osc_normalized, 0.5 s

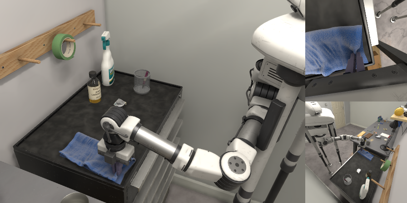R 391 536 21, 0 -1 -100, -88 -48 0, 5. Camera -157 828 754, 64 -50 -58, -59 -81 5

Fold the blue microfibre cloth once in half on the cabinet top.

[0.013, 0.006, -0.005, 0.000, 0.000, 0.000, 0.88]
